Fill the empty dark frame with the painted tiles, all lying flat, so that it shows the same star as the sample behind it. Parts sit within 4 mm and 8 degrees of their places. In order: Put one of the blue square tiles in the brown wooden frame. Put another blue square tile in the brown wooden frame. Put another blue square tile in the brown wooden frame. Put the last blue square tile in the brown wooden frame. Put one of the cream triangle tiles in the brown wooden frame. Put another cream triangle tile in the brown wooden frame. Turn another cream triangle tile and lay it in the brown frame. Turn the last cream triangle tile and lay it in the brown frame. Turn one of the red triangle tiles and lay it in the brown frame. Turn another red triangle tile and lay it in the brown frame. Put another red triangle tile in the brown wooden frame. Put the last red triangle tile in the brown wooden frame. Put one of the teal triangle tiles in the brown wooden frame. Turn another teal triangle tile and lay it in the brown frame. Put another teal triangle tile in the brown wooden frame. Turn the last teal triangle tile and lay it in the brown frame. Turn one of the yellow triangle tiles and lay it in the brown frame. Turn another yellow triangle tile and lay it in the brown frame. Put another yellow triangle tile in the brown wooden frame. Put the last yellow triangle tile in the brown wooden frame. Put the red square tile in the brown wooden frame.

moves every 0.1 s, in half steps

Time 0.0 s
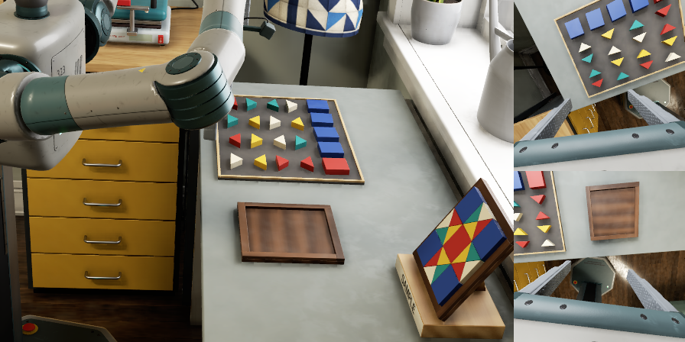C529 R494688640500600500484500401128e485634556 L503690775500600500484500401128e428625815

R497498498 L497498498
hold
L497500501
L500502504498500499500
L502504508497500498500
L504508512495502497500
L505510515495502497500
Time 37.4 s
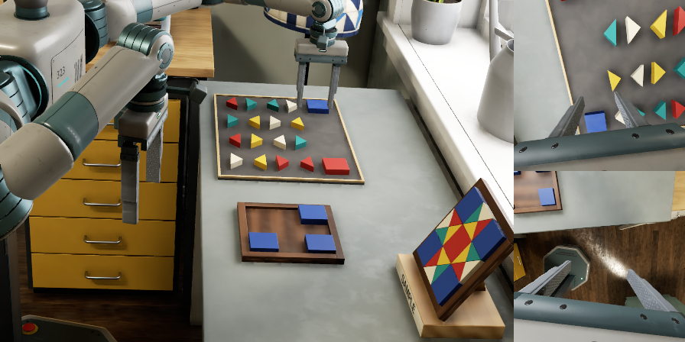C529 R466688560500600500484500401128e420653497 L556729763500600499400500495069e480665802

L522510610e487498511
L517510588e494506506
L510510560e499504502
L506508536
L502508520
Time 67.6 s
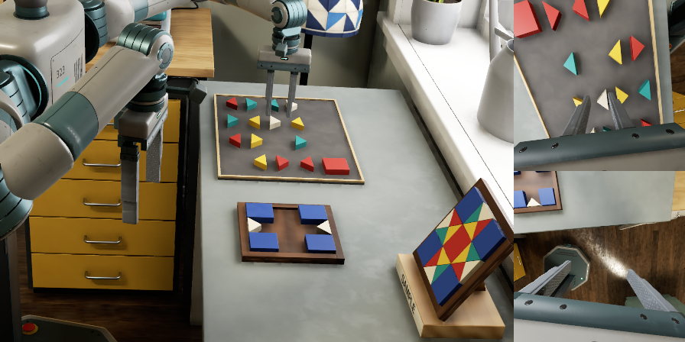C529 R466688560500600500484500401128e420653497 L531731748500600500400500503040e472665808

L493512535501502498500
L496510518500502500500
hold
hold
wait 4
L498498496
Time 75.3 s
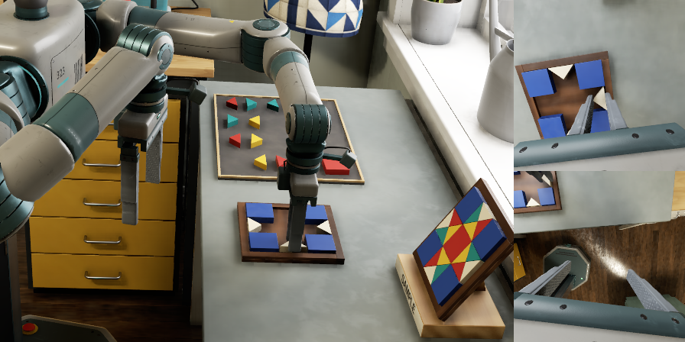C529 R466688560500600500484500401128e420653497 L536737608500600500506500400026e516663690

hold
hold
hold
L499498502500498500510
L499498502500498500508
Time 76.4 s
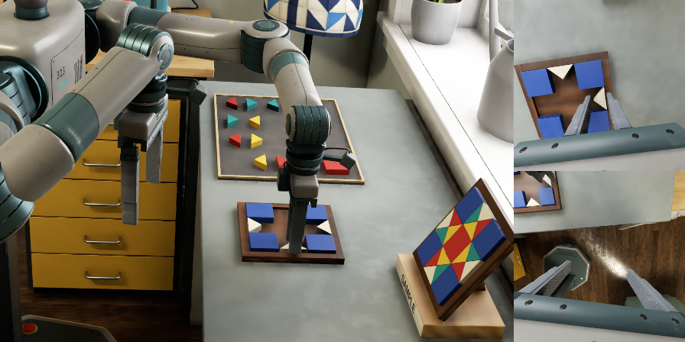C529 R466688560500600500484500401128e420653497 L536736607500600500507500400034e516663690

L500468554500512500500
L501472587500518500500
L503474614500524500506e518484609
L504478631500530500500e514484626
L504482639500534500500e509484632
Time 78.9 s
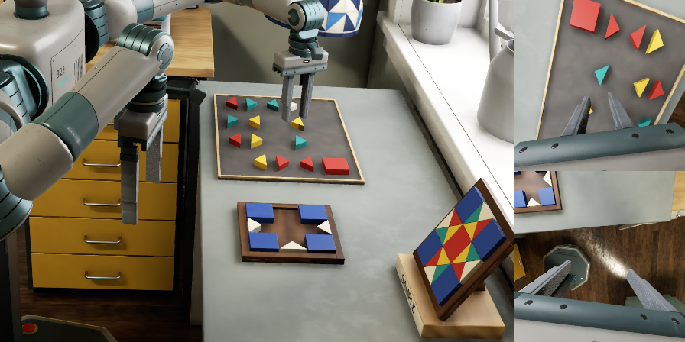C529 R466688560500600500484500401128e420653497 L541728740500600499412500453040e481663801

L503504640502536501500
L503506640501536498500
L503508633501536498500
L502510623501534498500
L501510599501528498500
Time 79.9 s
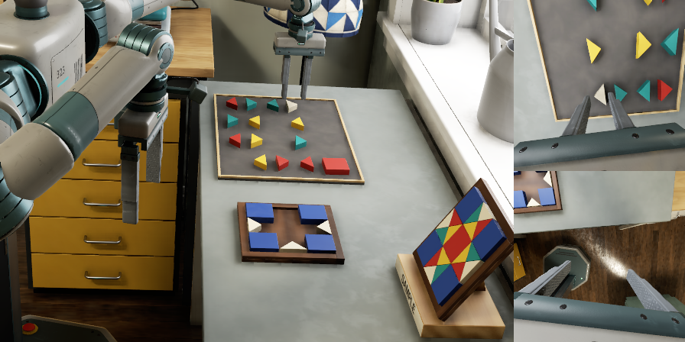C529 R466688561500600500484500401128e420653497 L543732779500600500401500488040e464666813

hold
hold
hold
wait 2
L498496496
hold
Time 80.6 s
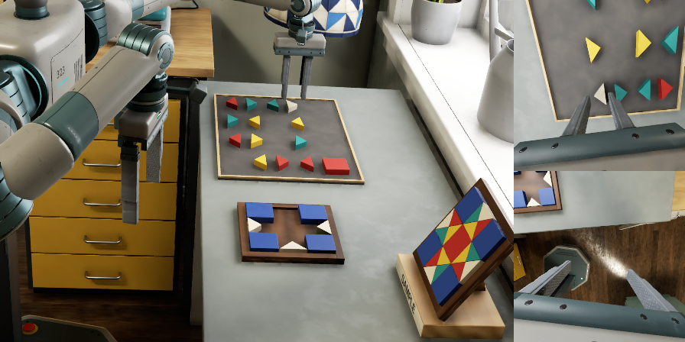C529 R466688561500600500484500401128e420653497 L543732779500600500401500490040e464666813

L498496496
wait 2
L498498499
hold
L498500499
L498512499
L498526499
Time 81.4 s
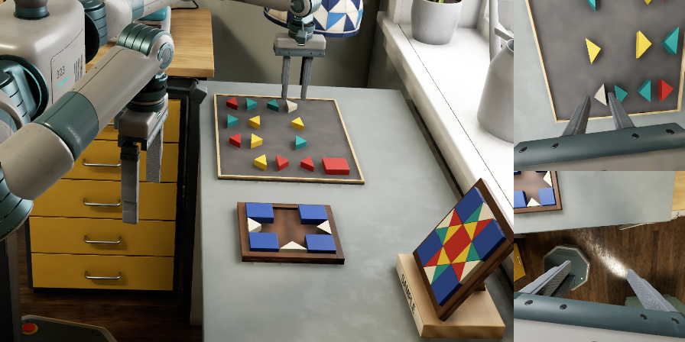C529 R466688560500600500484500401128e420653497 L543733779500600500401500490040e465666813

L497530501
L497526501
L498516499
L497508498
L497504498
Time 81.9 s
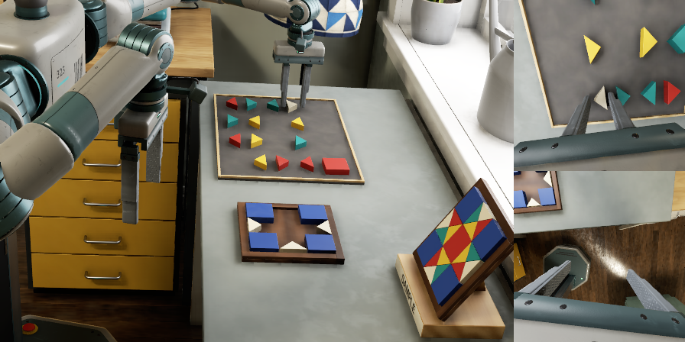C529 R466688561500600500484500401128e420653497 L543738778500600500401500490040e465668813

hold
hold
L497498501500500500481
hold
hold
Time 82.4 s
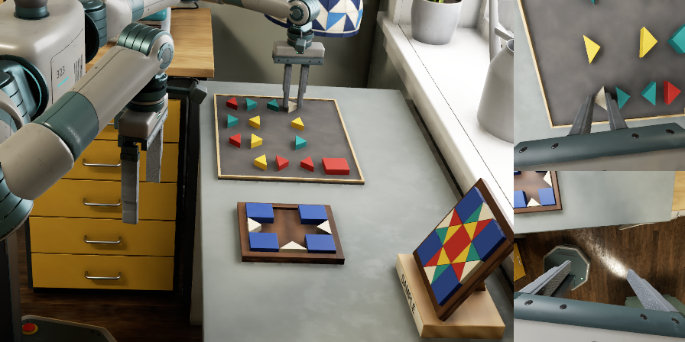C529 R466688560500600500484500401128e420653497 L542738779500600500401500490026e464668813

hold
L498496499
L498488499
L498476496
L498464480500506500500e509484494
L497458456500514500500
L494458421500526500500
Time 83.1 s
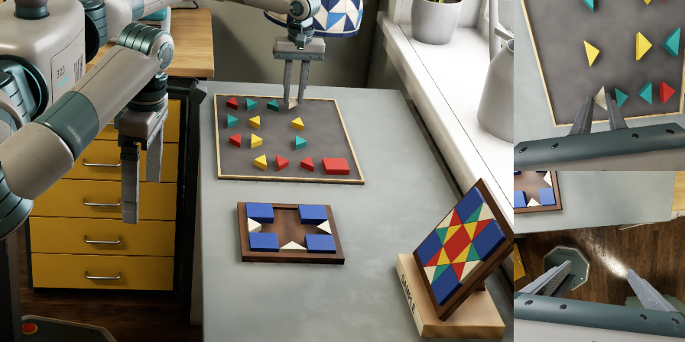C529 R466688561500600500484500401128e420653497 L542734776500600500400500492026e465666812

L491464392500534500500
L489470372500540500500
L488476362500544500500
L488482359500546500500e567484452
L487486356499546502500
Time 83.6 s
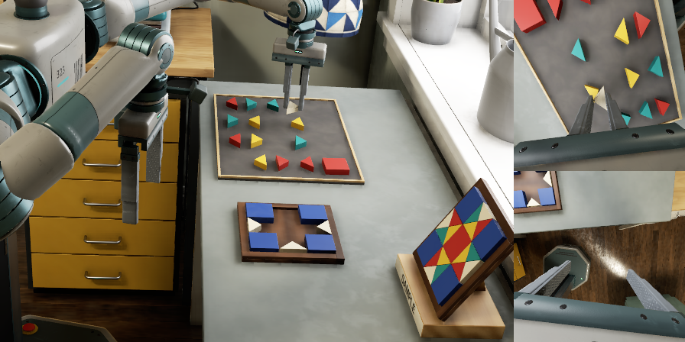C529 R466688560500600500484500401128e420653497 L541728751500600501402500520026e476664806

L487488356499546502500
L489488357497546501500
L489490357498548499500e574486428
L489492357498548499500
L487494356498546499500
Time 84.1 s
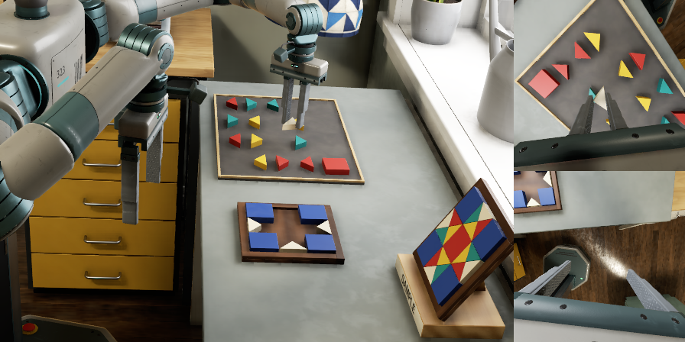C529 R466688560500600500484500401128e420653497 L539726722500600500414500551026e491661792

L487496356500546500500
L488498359500546500500
L488498359500548500500e570494393
L488500359497548501500e564496391
L488500359497546501500e560498387
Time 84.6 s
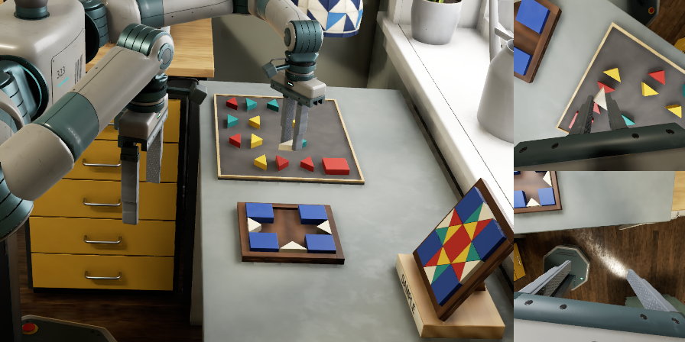C529 R466688560500600500484500401128e420653497 L537726692500600501436499577026e506660771

L488502359498546499500e556500377
L488504359498546499500e550502376
L488508359498546499500e544502370
L488508359498546499500
L488512366498546499500
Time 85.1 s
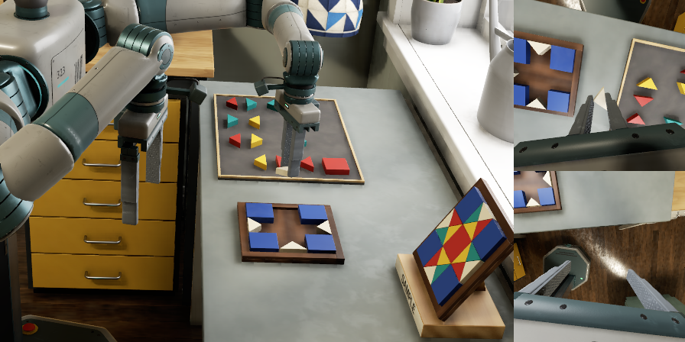C529 R466688560500600500484500401128e420653497 L535727663499600501464499593026e516659746

L490514379498544499500
L491516403498538499500
L494516429498530499500
L494514456498522499500
L496512476498516499500
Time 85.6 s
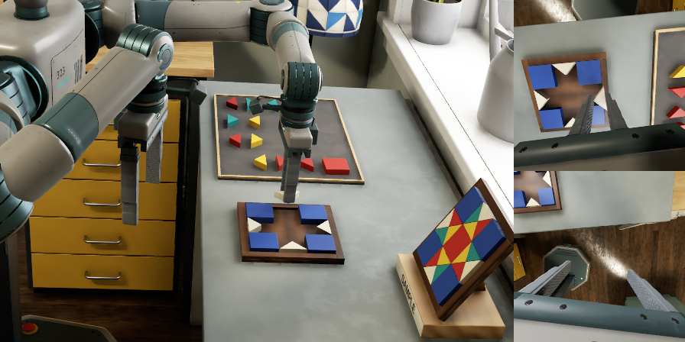C529 R466688560500600500484500401128e420653497 L534731643500600501489499599026e520662727

L497508489
hold
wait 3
L498498503
hold
L499498506
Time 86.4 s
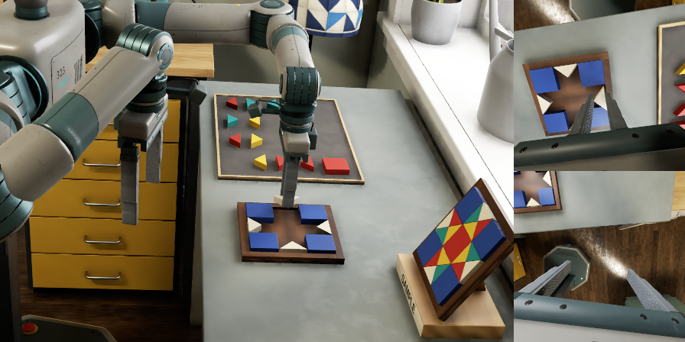C529 R466688560500600500484500401128e420653497 L534732642500600500493500600026e520663726

L499498506
L499498506
hold
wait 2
L498504503
L496510502
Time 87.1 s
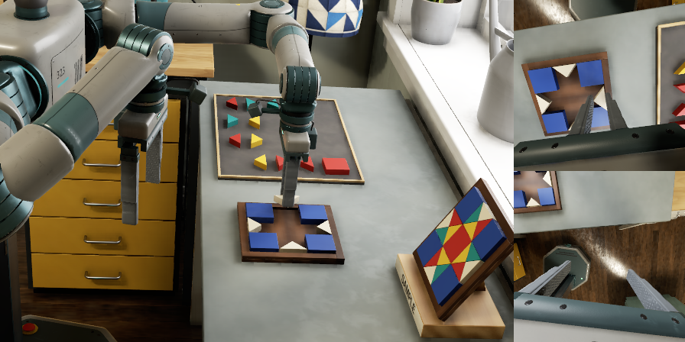C529 R466688560500600500484500401128e420653497 L534732642500600500493500600026e520663726

L496516502500502500500
L497518501
L498520503
L498520503
L499516506
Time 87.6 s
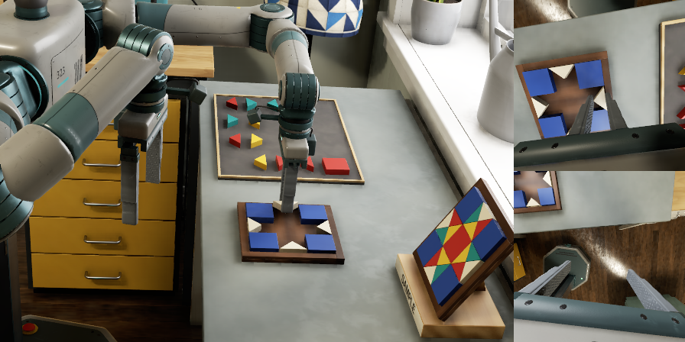C529 R466688560500600500484500401128e420653497 L534736642500600500494500600026e520666726

L499510506
hold
hold
hold
L498498503500500500510
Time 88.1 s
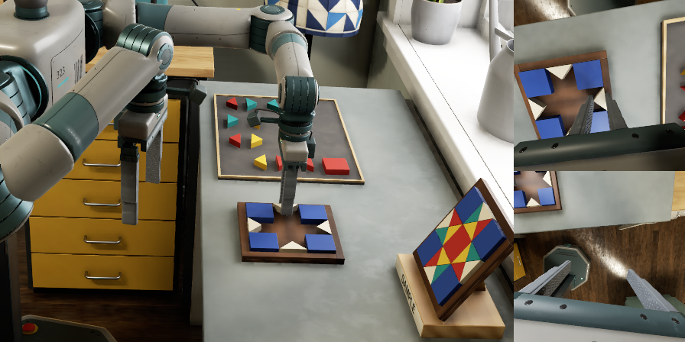C529 R466688560500600500484500401128e420653497 L534737643500600500494500600026e520667727

L498498503500500500508
hold
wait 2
L499488502
L496478507500498500500e499482502
L493470526500492500500
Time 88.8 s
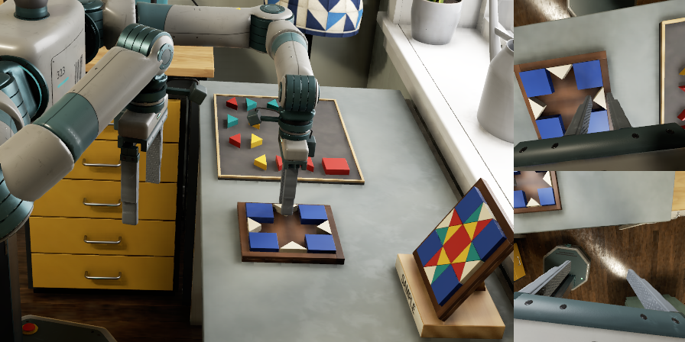C529 R466688560500600500484500401128e420653497 L534736643500600500494500600034e520666727

L487468553500484500500
L478470585500474500500
L473472610498466499506
L468478628500460500500
L466482636500456500500e465492631
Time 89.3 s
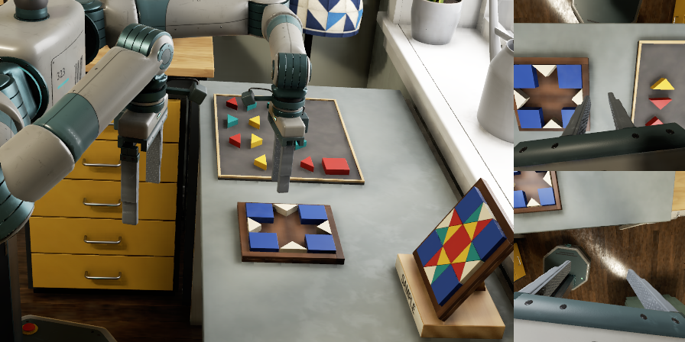C529 R466688560500600500484500401128e420653497 L530730660501600500476501597040e517662744

L465486638501454503500e458490627
L464488640501452503500e450494629
L464490640501452503500e442494626
L464492640502452501500
L464494640502452501500
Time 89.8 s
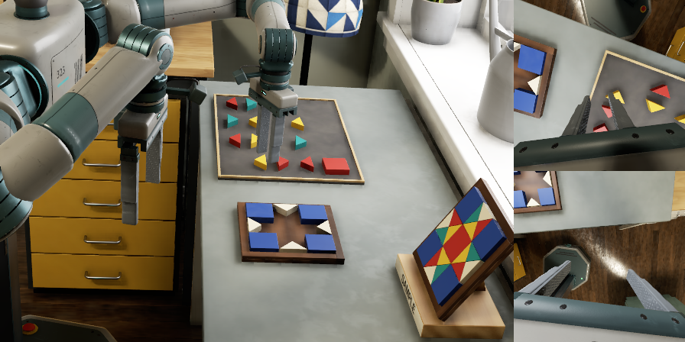C529 R466688560500600500484500401128e420653497 L523728688500600499445501584040e506660771

L464496640502452501500
L466496641502452501500
L466496641502452501500
L465496638500452500500
L465498638500452500500
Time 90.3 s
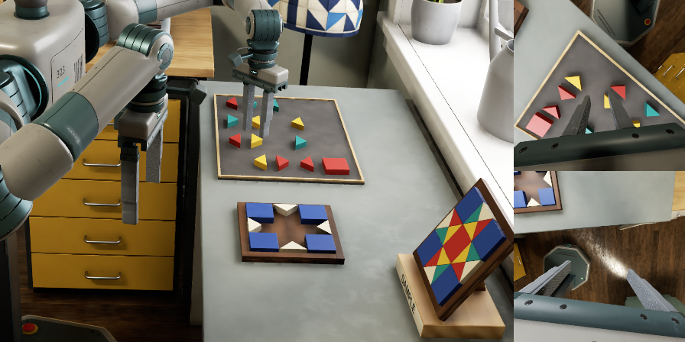C529 R466688560500600500484500401128e420653497 L516728716500600500420501560040e487662796

L465500638502452501500e383508595
L465500638502452501500e380508586
L465502638502452501500
L463502637502452501500
L465504638500452500500
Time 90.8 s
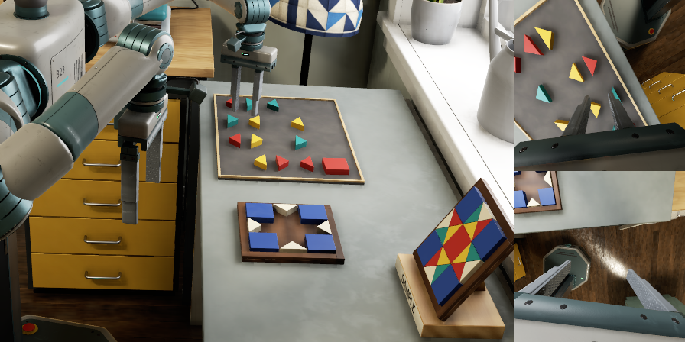C529 R466688560500600500484500401128e420653497 L509728744500600500405500530040e461665815

L466506636500452500500
L467510630502452501500
L468512618502454501500
L474512597502460501500
L480512572502468501500
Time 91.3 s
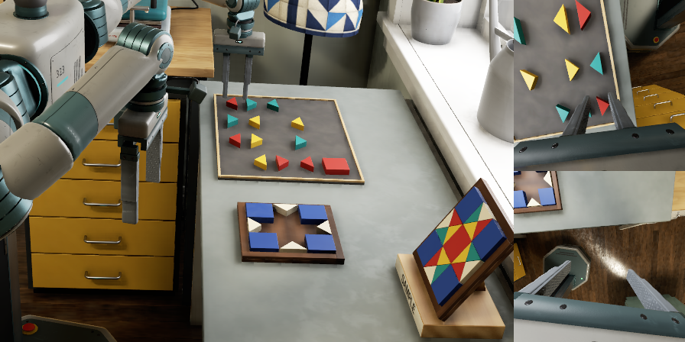C529 R466688561500600500484500401128e420653497 L503730770500600499400500497040e437668823

L488510547502478501500
L493510526501484498500
L494506513
hold
hold
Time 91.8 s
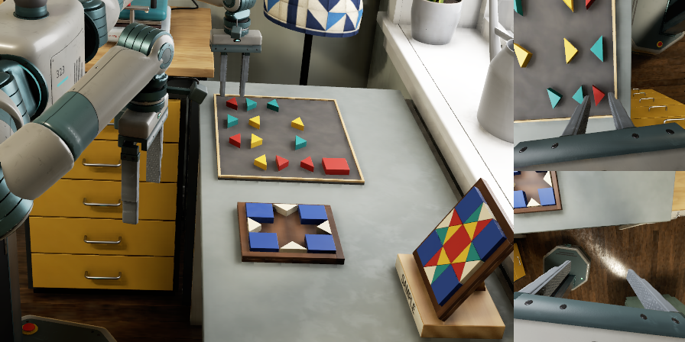C529 R466688561500600500484500401128e420653497 L501732776500600500401500486040e431669824

L498498499
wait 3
L498498499
L498498496
L499498495
hold
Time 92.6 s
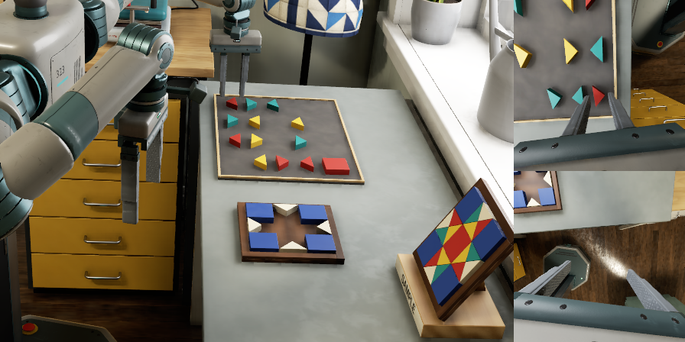C529 R466688561500600500484500401128e420653497 L501732776500600500401500485040e431669824

hold
hold
L498510499
L497520501
L497526501
L499524502
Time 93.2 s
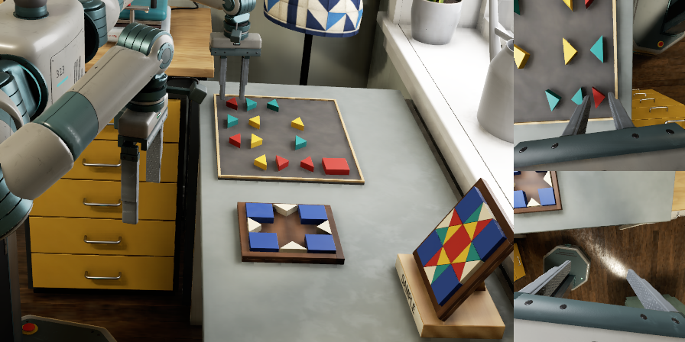C529 R466688560500600500484500401128e420653497 L501735776500600500401500486040e431669824

L498516499
L498508499
L498502499500500500500
hold
L498498499500500500481
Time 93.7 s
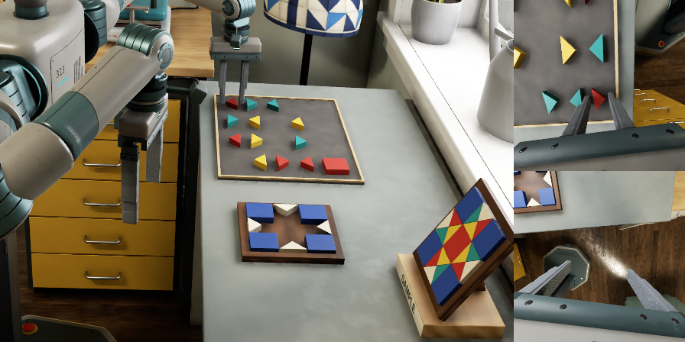C529 R466688560500600500484500401128e420653497 L501737776500600500401500486040e431669824

L498498499
hold
hold
hold
L498488499
L499478497500498500500
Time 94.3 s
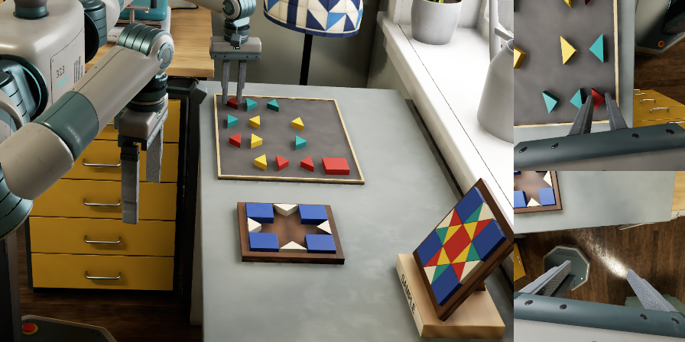C529 R466688561500600500484500401128e420653497 L501737776500600500401500486026e431669824

L501464479500494500500
L504460455500488500500
L509460421502480501500
L513466391500472500500
Re502500501 L515472371499466502500e615482465
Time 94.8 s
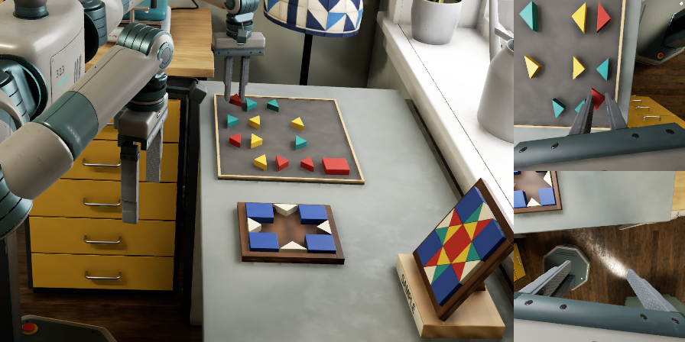C529 R466688561500600500484500401128e420653497 L503730765500600500403500476026e441668822

L516478362499462502500
L516482359500460500500
L515484357500460500500
L515488357498460499500
L515490357497460501500e629472415
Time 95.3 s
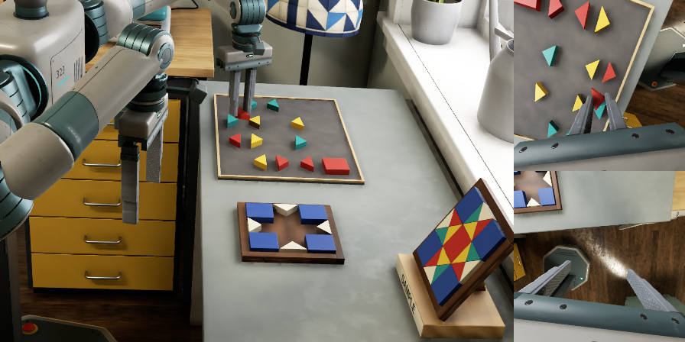C529 R466688560500600500484500401128e420653497 L507726734500600501415500448026e467664811

L515492357497460501500e626472406
L515492357498460499500
L518492356498460499500
L517494358498460499500
L517496358498460499500
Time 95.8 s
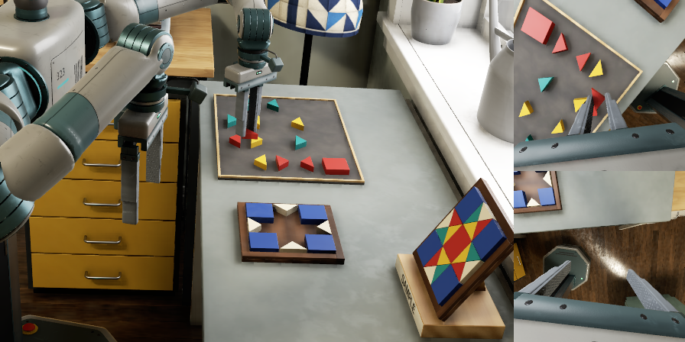C529 R466688560500600500484500401128e420653497 L511725704500600501433500426026e493658790

L515498357498460499500
L515498357498460499500
L515500357498460499500e575488365
L517500358498460499500e566486362
L517502358498460499500
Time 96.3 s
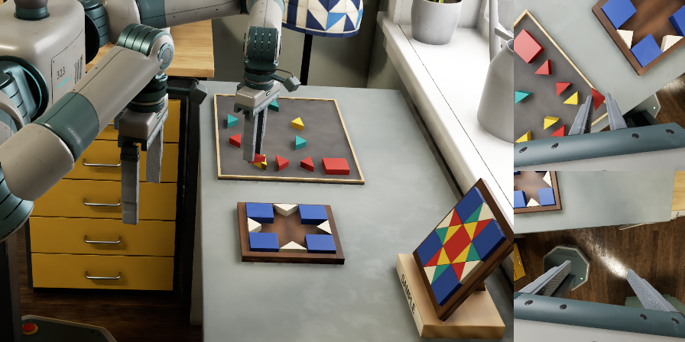C529 R466688560500600500484500401128e420653497 L515725678500600501454501411026e510656762

L517504358498460499500
L517504358498460499500
L516506359498460499500
L517508361498460499500
L515512368498462499500e515504368
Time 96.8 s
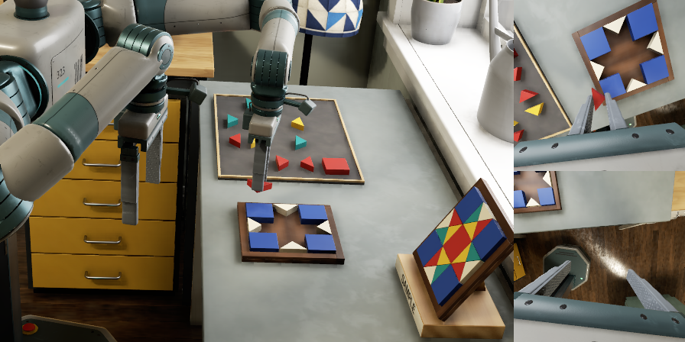C529 R466688560500600500484500401128e420653497 L519727645499600501484501401026e519655732

L515514380498464499500
L512516404498468496500
L511516429498474496500
L505514456497480498500
L505512477498486499500
